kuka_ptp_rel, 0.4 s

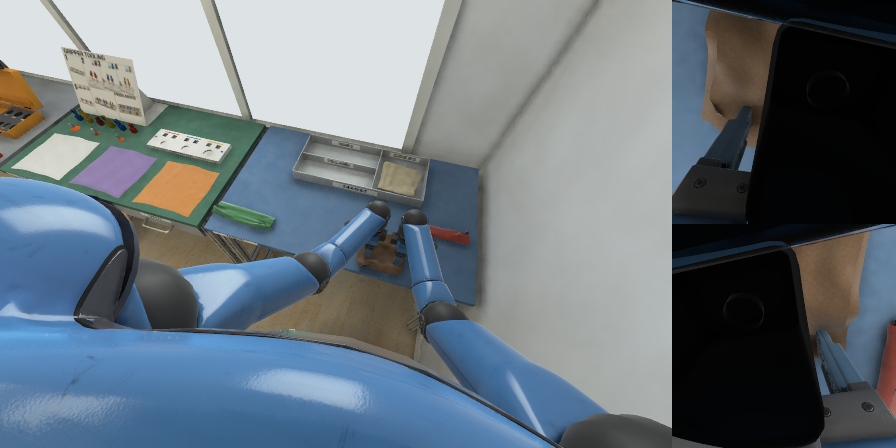R joints -15 22 59 0 -81 -75, 544 -90 21, 0 0 -100, 100 0 0, 70. L joints -23 28 50 0 -78 -67, 544 21 20, 0 0 -100, -100 -1 0, 70. Torso joints 808. Base. Camera 95 20 898, 49 15 -86, 29 -96 0

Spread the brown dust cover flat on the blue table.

R: PTP_REL {A1 0.04, A2 0.08, A3 -0.52, A4 0.01, A5 0.43, A6 -0.04}
L: PTP_REL {A1 -0.01, A2 0.07, A3 -0.26, A4 0.00, A5 0.18, A6 0.01}
